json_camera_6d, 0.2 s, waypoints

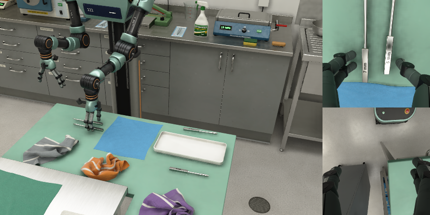R -611 -141 1895, -1 84 55, 94 20 -28, 126, tips 0 -75 146, 12 74 147, -12 74 147. L -336 79 1720, -2 84 55, 31 -52 80, 73, tips 0 46 146, 12 -45 147, -12 -45 147. Base. Camera 1884, 1 -84 -55
{"right": {"position": [-0.611, -0.141, 1.895], "rotation": [0.345, -0.513, 0.786, 0.939, 0.197, -0.284], "gripper": 0.126, "thumb": [0.000, -0.075, 0.146], "index": [0.012, 0.074, 0.147], "middle": [-0.012, 0.074, 0.147]}, "left": {"position": [-0.336, 0.079, 1.720], "rotation": [-0.952, -0.181, 0.247, 0.305, -0.517, 0.800], "gripper": 0.073, "thumb": [0.000, 0.046, 0.146], "index": [0.012, -0.045, 0.147], "middle": [-0.012, -0.045, 0.147]}, "base": [0.000, 0.000, 0.000]}

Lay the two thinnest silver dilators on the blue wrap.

{"right": {"position": [-0.611, -0.141, 1.894], "rotation": [0.345, -0.512, 0.787, 0.939, 0.197, -0.283], "gripper": 0.126, "thumb": [0.000, -0.075, 0.146], "index": [0.012, 0.074, 0.147], "middle": [-0.012, 0.074, 0.147]}, "left": {"position": [-0.336, 0.080, 1.721], "rotation": [-0.952, -0.173, 0.252, 0.305, -0.522, 0.797], "gripper": 0.074, "thumb": [0.000, 0.046, 0.146], "index": [0.012, -0.045, 0.147], "middle": [-0.012, -0.045, 0.147]}, "base": [0.000, 0.000, 0.000]}
